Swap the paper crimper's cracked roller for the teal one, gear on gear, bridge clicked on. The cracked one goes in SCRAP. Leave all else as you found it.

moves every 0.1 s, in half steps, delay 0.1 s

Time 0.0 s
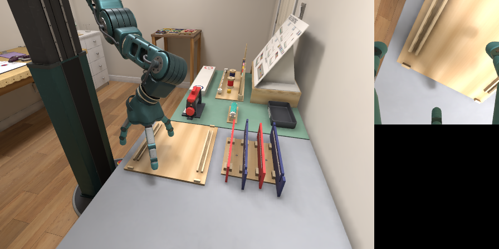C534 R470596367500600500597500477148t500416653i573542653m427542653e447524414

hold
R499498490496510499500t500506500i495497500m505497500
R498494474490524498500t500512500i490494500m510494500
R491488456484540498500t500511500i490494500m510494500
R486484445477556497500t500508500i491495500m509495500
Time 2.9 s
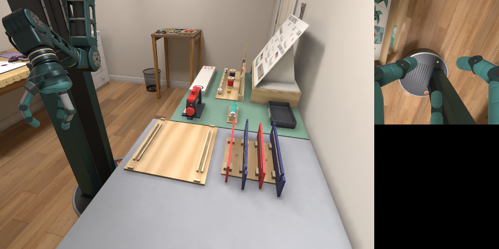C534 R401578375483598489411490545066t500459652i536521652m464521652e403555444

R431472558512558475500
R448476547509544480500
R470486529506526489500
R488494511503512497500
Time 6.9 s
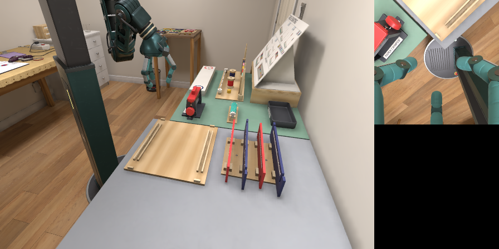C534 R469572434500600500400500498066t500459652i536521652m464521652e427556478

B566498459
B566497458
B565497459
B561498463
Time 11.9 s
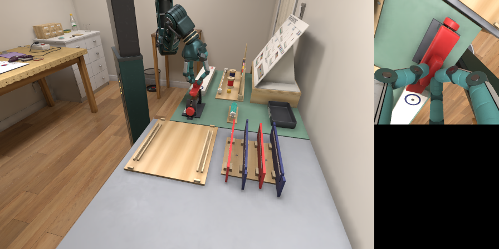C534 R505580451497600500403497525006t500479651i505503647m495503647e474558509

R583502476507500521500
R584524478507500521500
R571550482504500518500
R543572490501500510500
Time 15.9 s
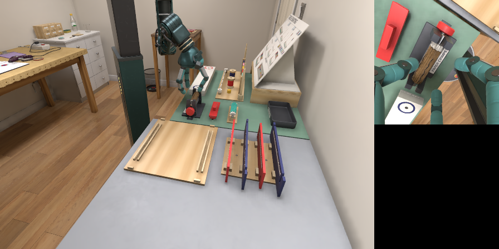C534 R500587449500600500403500525060t500462652i533519653m467519653e473558512

R505552514t500502500i497498500m503498500
R501544507t500508500i492495500m508495500
R500532503t500512500i489494500m511494500
R499516499t500512500i489493499m511494499
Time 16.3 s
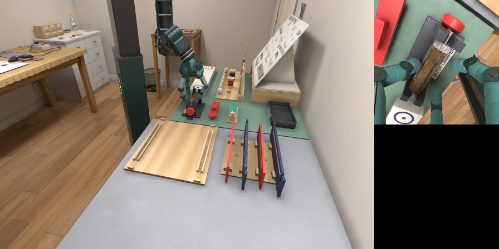C534 R501597452500600500403500525049t500467652i528516653m472516653e472559518

Rt500501500m508495500
Rt500510495i488493494m512493494
Rt500526487i473484481m527484481
Rt500539476i462478464m538478464
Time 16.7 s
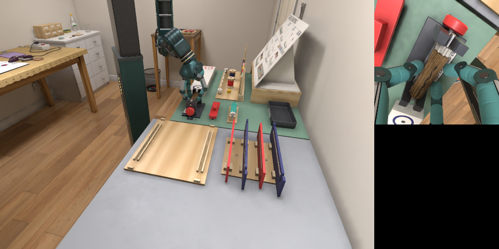C534 R502598452500600500403500525025t500471652i514508649m486508649e472559518

R496500501t500541473i467481467m532481467
Ri472484471m528484471
Ri473484472m527484472
hold
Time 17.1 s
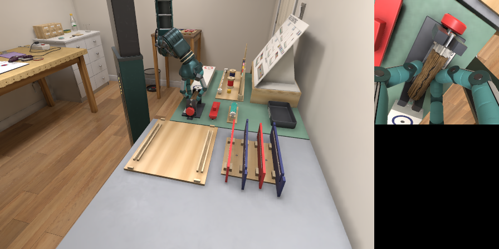C534 R501598452500600500403500525013t500470652i506504644m494503644e471559518

hold
hold
hold
R501500501
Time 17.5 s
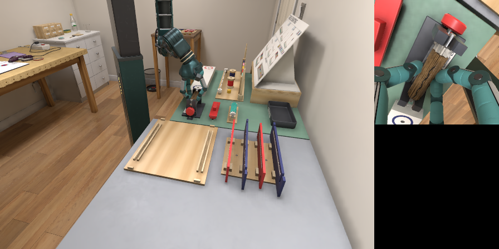C534 R501598452500600500403500525013t500470652i506504644m494503644e471559518

hold
hold
hold
hold
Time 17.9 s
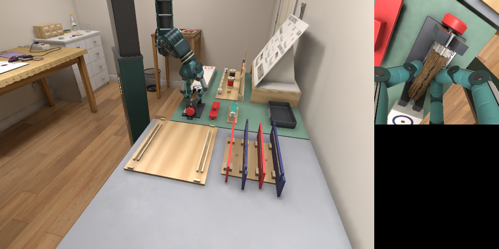C534 R501598452500600500403500525013t500470652i506504644m494503644e471559519

R500486500
R500468500
R501450499
R506442497
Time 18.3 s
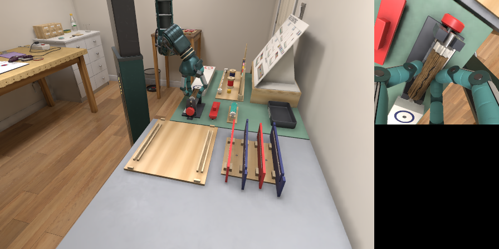C534 R501594452500600500403500525013t500470652i506504644m494503644e472559518

R536450491501502499500
R567462483500502497500
R587482478499502496500
R597496476499502493500
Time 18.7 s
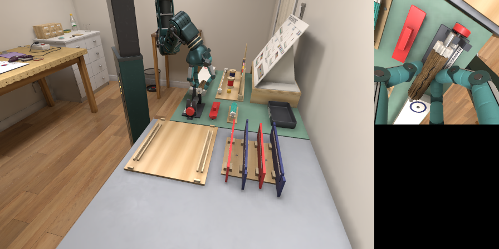C534 R511584449501600499403501526013t500470652i506504644m494503644e474558511

R601502475499504493500
R600502474497504494500
R598504475497502494500
R598504475497502491500
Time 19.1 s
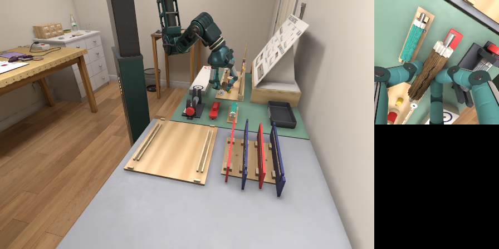C534 R530585445504600499404505528013t500470652i506504644m494503644e482556503

R598504475497504491500
R598502475497504494500
R598502475497504494500
R597504474496502493500
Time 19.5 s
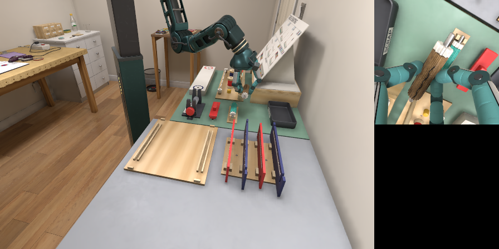C534 R554585439509600497405509530013t500470652i506504644m494503644e492551496

R597504474496502493500
R597502474499504493500
R597504474499504493500
R595510475496502493500
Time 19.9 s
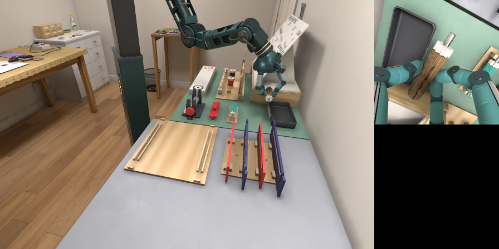C534 R573586434512599496406513532013t500470652i506504644m494503644e504543489

R580528479497502494500
R557546484499502496500
R527548491
R507538496
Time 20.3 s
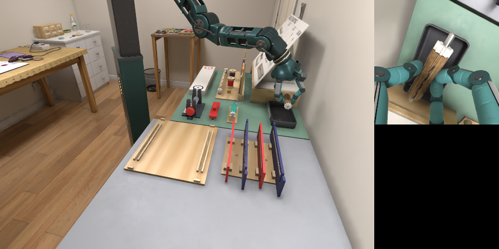C534 R591593430515599495407516533013t500470652i506504644m494503644e516532483

R499520499
R499506499
R497500500499500499500
hold
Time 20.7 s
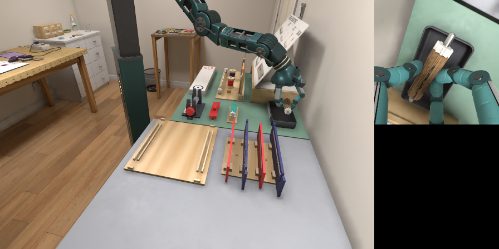C534 R591597429516599495407517533013t500470652i506504644m494503644e518530482

hold
hold
R500500500
R504504510
R511512526
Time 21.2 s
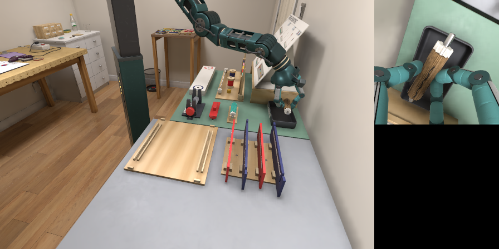C534 R591597429516598494407517533013t500470652i506504644m494503644e517531482

R513528534500498500500
R512546530
R507550519500498500500
R504542507
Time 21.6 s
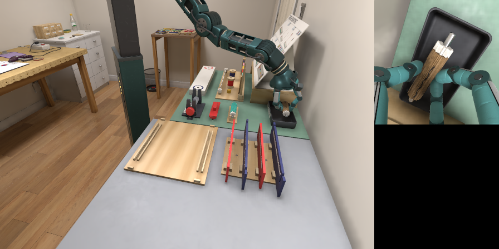C534 R594604436516599495407517532013t500470652i506504644m494503644e519532485

R500524500t500540476i476486477m524486477
Rt500526489i491495494m509495494
R499498501t500507498i512507506m488507506
R499496501t500499501i520512509m479512509
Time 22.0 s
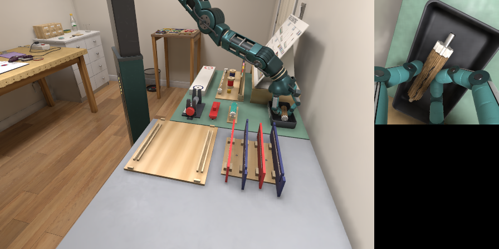C534 R594609436516598495407517532013t500470652i506504644m494504644e521528483

Ri523513508m477513508
Ri519511505m481511505
Ri506503501m495503501
Ri499500500
